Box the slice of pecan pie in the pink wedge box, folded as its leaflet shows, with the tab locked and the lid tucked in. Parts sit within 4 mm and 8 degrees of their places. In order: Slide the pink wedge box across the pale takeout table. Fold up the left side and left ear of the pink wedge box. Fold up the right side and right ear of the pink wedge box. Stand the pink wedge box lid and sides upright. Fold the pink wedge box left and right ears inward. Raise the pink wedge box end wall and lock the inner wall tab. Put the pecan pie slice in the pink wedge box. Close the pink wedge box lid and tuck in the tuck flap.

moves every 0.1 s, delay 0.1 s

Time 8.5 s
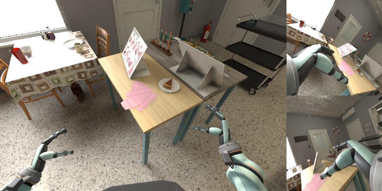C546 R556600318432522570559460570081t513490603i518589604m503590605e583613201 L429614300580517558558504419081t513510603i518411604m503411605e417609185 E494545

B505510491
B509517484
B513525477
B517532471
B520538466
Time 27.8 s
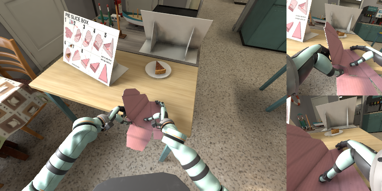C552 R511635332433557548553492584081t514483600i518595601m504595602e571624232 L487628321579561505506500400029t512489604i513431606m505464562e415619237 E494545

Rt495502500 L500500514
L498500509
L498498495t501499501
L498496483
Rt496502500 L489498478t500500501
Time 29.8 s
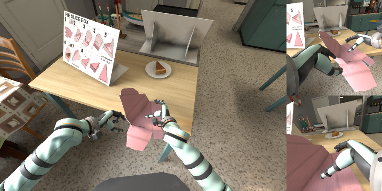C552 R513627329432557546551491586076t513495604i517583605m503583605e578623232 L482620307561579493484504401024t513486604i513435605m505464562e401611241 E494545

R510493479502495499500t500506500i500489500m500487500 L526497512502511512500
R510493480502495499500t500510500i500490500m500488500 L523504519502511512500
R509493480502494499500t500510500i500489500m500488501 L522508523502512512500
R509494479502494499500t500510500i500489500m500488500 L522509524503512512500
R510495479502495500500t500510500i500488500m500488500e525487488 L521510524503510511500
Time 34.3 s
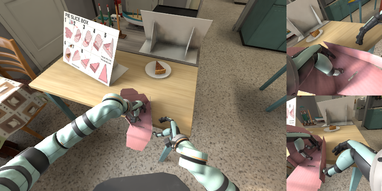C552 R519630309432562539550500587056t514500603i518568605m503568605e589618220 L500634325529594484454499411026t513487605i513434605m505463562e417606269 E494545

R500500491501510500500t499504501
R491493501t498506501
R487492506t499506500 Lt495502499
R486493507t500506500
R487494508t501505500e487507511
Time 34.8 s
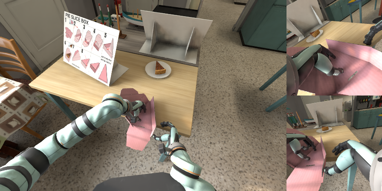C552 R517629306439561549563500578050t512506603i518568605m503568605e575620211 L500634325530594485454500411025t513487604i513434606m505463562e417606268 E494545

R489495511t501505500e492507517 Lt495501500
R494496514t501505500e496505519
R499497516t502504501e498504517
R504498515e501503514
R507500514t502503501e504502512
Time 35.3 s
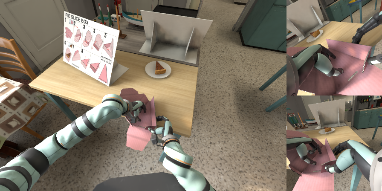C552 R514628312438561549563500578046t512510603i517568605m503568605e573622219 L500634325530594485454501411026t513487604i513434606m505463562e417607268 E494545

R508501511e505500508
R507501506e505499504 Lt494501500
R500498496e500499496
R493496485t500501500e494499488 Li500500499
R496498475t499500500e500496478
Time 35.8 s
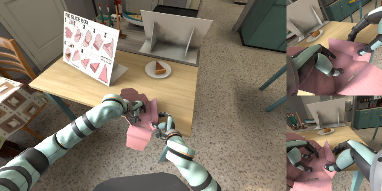C552 R516628316438561549563500578044t514512604i517569605m503568605e575622221 L500634325530594485454500411026t513487604i513435606m505463562e417606268 E494545

R502501471t499499500e508492473
R504501479t499498500e508492480
R502500490e504495490 Li500501501
R500499496e502498497 Lt494501501
R500499499
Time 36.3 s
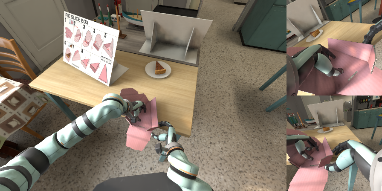C552 R516628305439561550563500578045t513511604i517569605m503568605e577619211 L500634325529594484454500411026t513487604i513434605m505463562e417606269 E494545

hold
Lt494502500
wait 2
R500499501 Lt494502499
R499500501
hold
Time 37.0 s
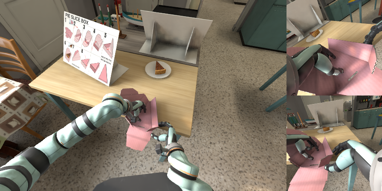C552 R516628305439561549563500578045t513511604i517569605m503568605e577619211 L500634325529594484454499411025t513487605i513434605m505463562e418606269 E494545

hold
hold
R504499501500493500500
R508498501500485500500
R510498501500482500500
R511498502500482500500
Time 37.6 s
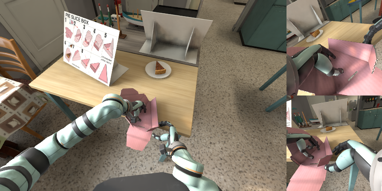C552 R518628305434562542554500584045t513511604i517569605m503568605e585618215 L500634325530594485454500411025t513487604i513434605m505463562e418606269 E494545

R510498502499483500500t500499500e550478530
R509498502499483500500t500497500i500502500m500503500
R509497503500482500500t500492500i500508500m500508500
R509496505501482500500t500487500i500513500m500513500 Li501500500
R510493511501482499500t500484499i500513500m500516500
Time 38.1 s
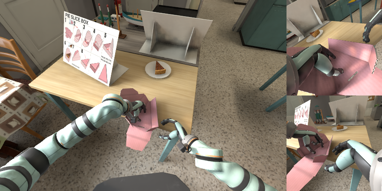C552 R522628305423562518522500597051t513508604i518571605m503572605e611605231 L500634325530594485454500411026t513487604i513435605m505463562e417606268 E494545

R510490517502482497500t500482497i500516497m500517498 Lt493502500
R510489519502483497500t500484495i500515495m500515496
R510488520502483497500t500490496
R507488521503482497500
R504488521503483498500 Li499499500
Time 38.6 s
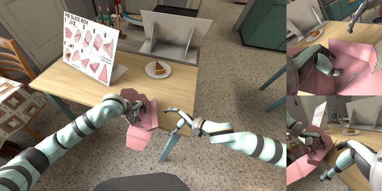C552 R528623314425565491485496599081t513483600i518595601m503596602e626575261 L500634325529594484454499411026t513487604i513435605m505463562e417606269 E494545

R501489520502484498500 Lt493501500
R498490520502485497500
R496490520502485497500 Lt494501500
R496490521502485497500e470446547
R497489522503485497500e467456539
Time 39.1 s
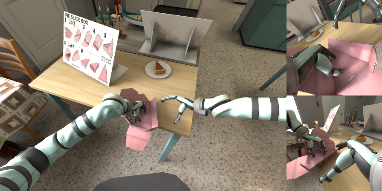C552 R528617325432569474457492590081t513483600i518596600m503596601e617545286 L500634325529594484454499411026t512487605i513435605m505463562e417606268 E494545

R496489522503483496500e465464534
R495489523503482496500e465471529
R494489522502482496500
R493490522502483496500
R492492522503483496500
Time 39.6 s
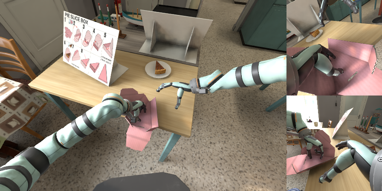C552 R527612335446573459432491573081t513482600i518596600m503596601e602533299 L500634325529594484454499411026t512487605i513435605m505463562e417606268 E494545

R489496520503483496500
R484500518503483497500e467512519
R482502518503483497500e467518517
R482504518503483497500
R482505517503483497500 Lt495501499
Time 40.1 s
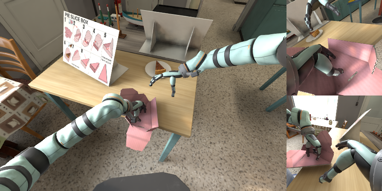C552 R522612346466579448411493546081t513482600i518596600m503596601e584535310 L500634325529594484454499411026t512487605i513435605m505463562e417606268 E494545

R482507515503484497500
R483513509502487498500 Lt495501500
R485524500501494499500
R490526495
R495517495
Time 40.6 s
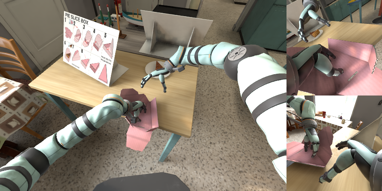C552 R513621352484582444402495522081t513483600i518596600m503596601e563552314 L500634325530594484454500411026t513487604i513434605m505463562e418606268 E494545

R498507497
R499501499 Li500499501
hold
hold
L499507498i499499500
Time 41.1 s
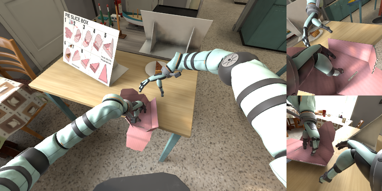C552 R511624351483582445403495522081t513482600i518596600m503596601e563553314 L500634325530594485454500411025t513487604i513435606m505463562e417606268 E494545

R500504499
R500514496
R499518493t500505503i500494504m500495503
R498513492t500510505i500488505m500489504
R497505491t500513504i500487504m500488503
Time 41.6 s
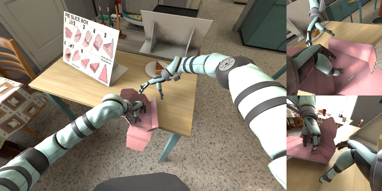C552 R511629350483582445403495522081t513483600i518595601m503595602e563557314 L500634325530594485454500411025t512487604i513434606m505463562e417606268 E494545

R497501489t500513502i500498500m500489501
R497498489i500505498m500489500
R497497489t500503500m500488500
R497497489t500503500m500488500 L499507498501500502500
R497496489t500508500i500503499m500488500 L500507498504500507500
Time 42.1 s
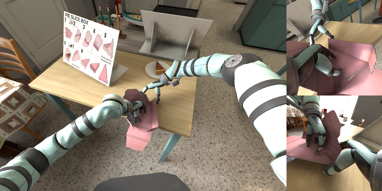C552 R510631344483582445403495522071t513499604i517590603m503574605e567552314 L500634325529594485454500411025t512487604i513434606m505463562e418606268 E494545

R496496490t500512500m500495500 L501506498506500512500i499499499
R497497492t500512500m500495500 L501506498506499513500t495502500
R498497493t500503500i500498501m500499500 L500506498507499513500
R498497494t501513499i500489503m500494499 L499506498507500513500t496502500i500499500
R498498495t502524495i500481504m500490497 L499506498507500513500
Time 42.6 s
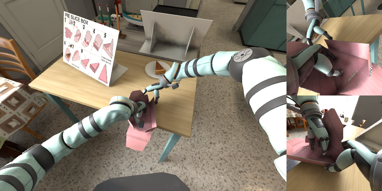C552 R508630339483582445403495522056t512510604i517592602m503566605e568549314 L500634324510599494455499411026t512487604i512434605m505463562e422606270 E494545

Rt503528493i500480503m501489497 L499506499507500513500
Rt502522494i500484502m501488497 L499506498507500513500i500499501
R498498499t502520493i500482500m501480495 L498506498507500513500t496501500i500499501
Rt502518494i500488499m501479495 L498506499505500510500
Rt502517494i500492499m501481495 L497506499503500505500
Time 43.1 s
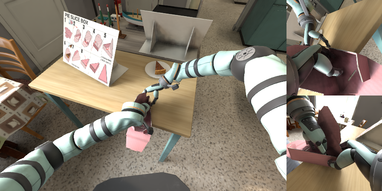C552 R508629338483582445403495522027t513526603i517568607m503562605e569549314 L501634324486599507455500411026t511488604i513435605m505463562e429606272 E494545

R499499497t501512496i500499499m501486496 Lt501500500
Rt500506498i500505499m500489497 Lt503499500
Rt500502500i500507500m500490498 Li499498501
Rt501500500i500507500m500491498 Lt504499500
Rt501499500i500506500m501492498
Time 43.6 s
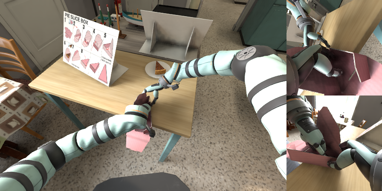C552 R508629338483582445403495522030t512523604i517570606m503560606e569548314 L501634324482598511454501411026t509488604i513435605m505463562e430606272 E494545

Rt501499500i500505499 L497506500t505499500
hold
Rt501503500i500499500m501490497
Rt501505499 Lt505499501i499498500
Ri500497500 L497502499
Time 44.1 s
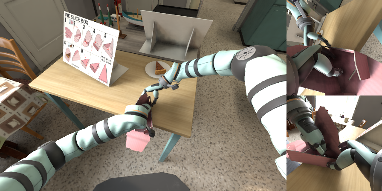C552 R508629338483582445403495522035t512520604i517577606m503559606e569548314 L501634324482598511454501411026t511488604i513435606m505463562e430606272 E494545

Rm501492498 L497495498
R502499505t501506499i500499500m500492498 L501490505t504499500
R506499518t500505499i500501500m500494498 L506489518t500499500i501501500
R508499527t499503499i500503500m500495498 L508491527t498500500
R509500530 L509491530t497501500
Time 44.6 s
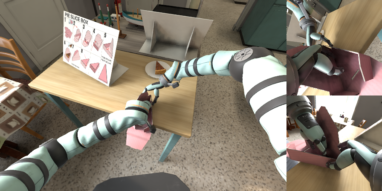C552 R510629343483582445403495522034t514519604i517574606m503557606e566553314 L502631329482598509454500411025t515486605i512433606m505463562e434603277 E494545

R507500523 L507485518t498504500i500498500
R502500509t499508499i500498500m501494498 L505472495e504492509
R500500499t499512498i500495501m501493498 L502471481503505500500e494494505
Rt499513498i500494501m500493498 L499482481506511500500e484497501
Ri500496500 L496491485508515500500
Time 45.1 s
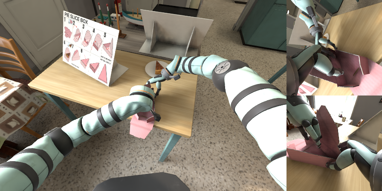C552 R512629351483582445403495522034t514519604i517574606m504556605e561559313 L505621332482598512452502412030t513490605i513432606m505463562e435599280 E494545

R499500498t499508499i500500499 L495496487508516500500
Rt499507499i500502500 L495497488508516500500
Rt498504499i500504500m500493498 L495497488509516500500
Rt498503499i500504500m500495498 L495497488509516500500
Rt498502500i500504500 L494497488508516501500
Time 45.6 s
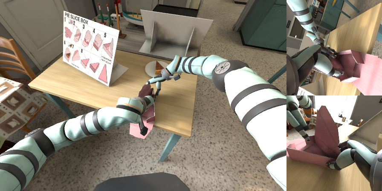C552 R512629352483582445403495522033t513519605i517573606m503556606e561559313 L503618326488594532428515432030t513490605i513432606m505463562e422598279 E494545

Rm501496499 L494497488508517501500
Rt499505499i500501500m501495499 L495497488508517500500
Rt499509498i500497500m500494498 L496498489508516500500
Rm500494498 L496500490508516500500
L497504491508516500500
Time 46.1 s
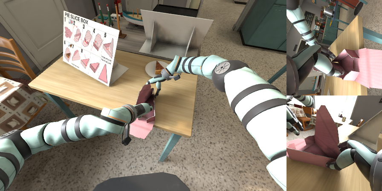C552 R512629352483582445403495522034t513519604i517575606m503556605e561559313 L501617320502586551410523464030t513490605i513432606m505463562e406593275 E494545

L498507492509516500500
Rt500506499m500494498 L498508492509516500500
Ri500501500 L498508493508516500500
Rt499505499i500502500m500495499 L498509493508516500500
Rt499504499 L498509493508516500500
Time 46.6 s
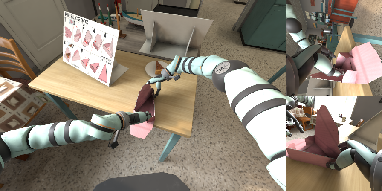C552 R512629352483582445403495522034t513519604i517574606m503556605e561559313 L500621316519576562403526497030t513490605i513432606m505463562e398588273 E494545

L499508494508516500500
Rt500506499m500495498 L499507494507515500500
Rt500508499i500498500m500494498 L499506495506512500500
Rt500510498i500497500 L500503497503507500500
L500500498501503500500
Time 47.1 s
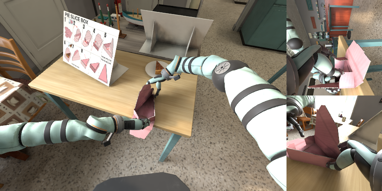C552 R512629352483582445403495522034t513519604i517574606m503556605e561559313 L500626313535568564406524526030t513490605i513432606m505463562e395582274 E494545

Rt500509498i500499500 L500499499
Rt499506499i500501500
Rt499504499i500503500m501495498
Rt499503500
hold
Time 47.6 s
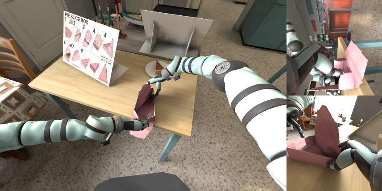C552 R512629352483582445403495522034t513519604i517574606m503556606e561559313 L500626313536568564407524527030t513490605i513432606m505463562e395582274 E494545

Rt499506499i500499500
Rt500510498i500497500m500494498 L500498498
hold
L501498499
Rt499507498i500501500
Rt499506499
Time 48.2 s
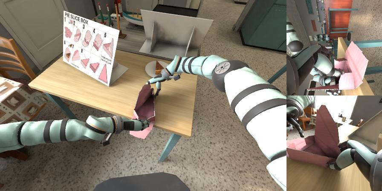C552 R512629352483582445403495522033t513519604i517573606m504556605e561559313 L500625313536568564407524527030t513490605i513432606m505463562e394582274 E494545

Rt499504499m500496499 L500500500
Rt500501500i500499500m500499500 L499508504500502500500
Rt500499500i500499500m500501500 L499515508500504500500
Ri500501500m500501500 L501511512
Ri500499500m500501500 L504503513
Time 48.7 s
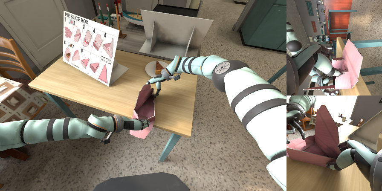C552 R512629352483582445403495522035t513518604i517573606m504557605e561559313 L500629315538568563408524530030t513490605i513432606m505463562e396581276 E494545

Ri500498500 L505499512
Ri500496500 L504498510
Ri500496500 L502498505
Ri500496500
Ri500496500 Lt499500499
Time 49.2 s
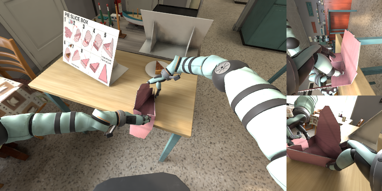C552 R512630351483582445403495522035t513517604i517570606m504559606e561559313 L502630321539568563408524531030t513490605i513432606m505463562e399579280 E494545

Rt500499500i501501499 Li500500499
Ri501497499
Ri500494499
Ri500495500
Ri500495500
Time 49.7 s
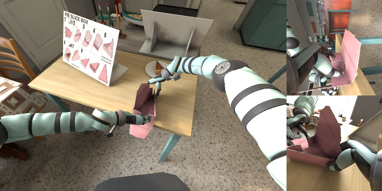C552 R512630351483582445403495522034t513515604i518564605m504559606e561559313 L502630321539568563408524531030t513490604i513431605m505463562e399579280 E494545

Rt501512498i500494499m500495498
Rt502525494i499487497m500491497 Li499500501
Rt503533488i499481495m500489496 Lt499500501
Rt503529489 L499498496
Rt503528490m500487496 L494495481
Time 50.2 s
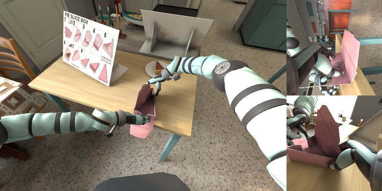C552 R512630351483582445403495522027t512520604i517561605m503557605e561559313 L502630321539568563408524531030t513490604i512432606m505463562e399579280 E494545

Rt503524492i500483496m500488496 L489493466
Rt502520494i500486497m501490497 L489496468t501500500i501500500
Rt501515496i500490498m501493498 L493499479
Rt501511497i500493498m501495498 L497500489
Rt501507499i500495499m500496499 L500499495
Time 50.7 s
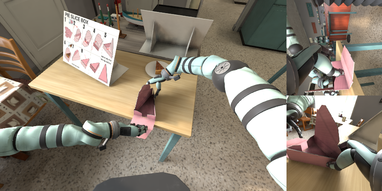C552 R512629351483582445403495522027t513520604i518561605m504557606e561559313 L497629308538568563408524530030t513490605i513431606m505463562e392583271 E494545

Rt500505499i500497499
Rt500508498i500496499m500495498 L500499499
Rt501512498i500494499
Rt501515497i500492499m500494498 L500499499
Rt501518496i499490498m500493498
hold
R500498497t501516496
R500498496t501513497i500492499m500494498
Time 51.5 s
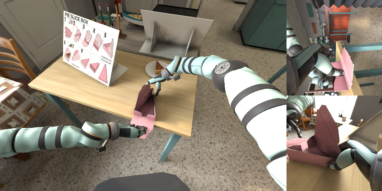C552 R512629351483582445403495522027t513519604i517561605m503556606e561559313 L497629307539568563408524531030t513490605i513431606m505463562e391583270 E494545

Rt501512497i500493499
R501498498t501511498
R501498498t501510498i500494499
Rt500510498m500495498
Rt500509498i500495499 L496500494499498499500
R500499498 L484503480498493497500t500493499i500507499m500500499
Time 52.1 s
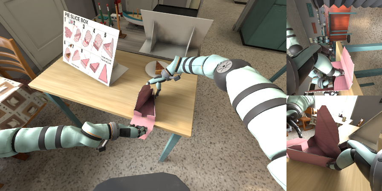C552 R512629351483582445403495522028t513519604i517561605m503556605e562558313 L497629307538568563408524530030t513490605i513431606m505463562e391583270 E494545

R500499498 L476509470496490496500t500499500i500501500m501500500
Rt500511498 L479518470495488495500t500494499i500505499
Rt500512498i500494499 L487524479496487495500t500501500i500499500
L496524493496487495500
L502518505495488495500t500502500m499500500
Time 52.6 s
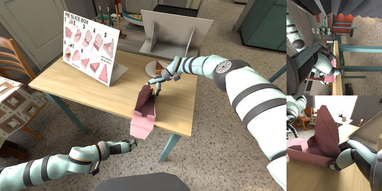C552 R512629351483582445403495522028t513518604i518561605m503556605e562558314 L488638295531570564406534508024t513486604i513435605m506463562e386597245 E494545

L506505511495488495500
Rt500510498i500495499 L507490510496487495500
Rm501496499 L505475505496487495500
Rt501509498 L504465505495487495500e511510494
Rt501510498 L506462510495487496500i498498500e515511503
